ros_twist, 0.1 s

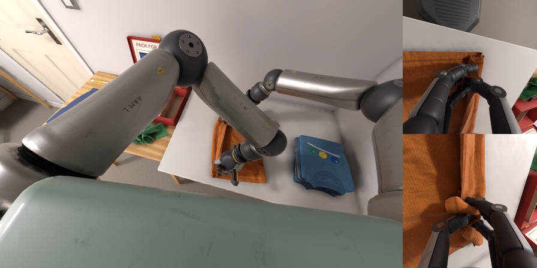R 591 -68 35, 0 48 -88, 3 88 48, 0, tips 0 0 141, 23 0 143, 0 16 149, -23 -3 142. L 322 -53 33, 0 33 -94, 2 94 33, 0, tips 0 -2 141, 23 6 141, 0 -16 149, -23 4 142. Base. Camera 123 6 649, 50 6 -86, 12 -99 0

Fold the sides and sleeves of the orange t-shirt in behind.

right_twist: {linear: {x: -0.005, y: -0.004, z: -0.011}, angular: {x: 0.00, y: 0.00, z: 0.00}}
right_gripper: {position: 0.000}
right_thumb: {thumb_x: 0.000, thumb_y: 0.000, thumb_z: 0.000}
right_index: {index_x: 0.000, index_y: 0.000, index_z: 0.000}
right_middle: {middle_x: 0.000, middle_y: 0.000, middle_z: 0.000}
right_ring: {ring_x: 0.000, ring_y: 0.000, ring_z: 0.000}
left_twist: {linear: {x: 0.000, y: 0.000, z: 0.000}, angular: {x: 0.00, y: 0.00, z: 0.00}}
left_gripper: {position: 0.000}
left_thumb: {thumb_x: 0.000, thumb_y: 0.000, thumb_z: 0.000}
left_index: {index_x: 0.000, index_y: 0.000, index_z: 0.000}
left_middle: {middle_x: 0.000, middle_y: 0.000, middle_z: 0.000}
left_ring: {ring_x: 0.000, ring_y: 0.000, ring_z: 0.000}
cmd_vel: {linear: {x: 0.000, y: 0.000}, angular: {z: 0.00}}
